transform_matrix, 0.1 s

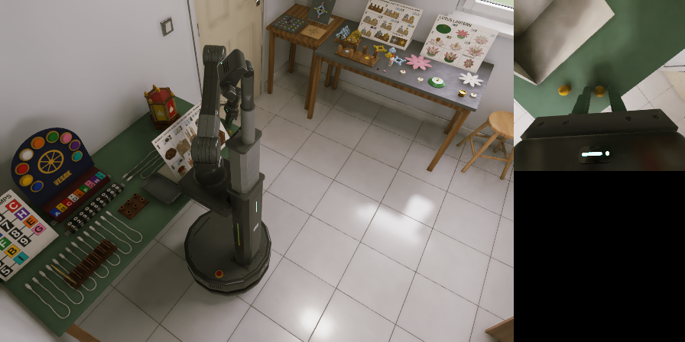R 281 -440 19, 15 21 -97, 82 -58 0, 33. Base. Camera -686 750 1469, 33 -53 -78, -84 -54 1
matrix: 0.560 0.815 0.149 0.281 0.787 -0.579 0.211 -0.440 0.258 -0.001 -0.966 0.019; gripper: 0.033
base: 0.000 0.000 0.000

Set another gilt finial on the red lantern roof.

matrix: 0.560 0.815 0.149 0.281 0.788 -0.579 0.211 -0.440 0.258 -0.001 -0.966 0.019; gripper: 0.003
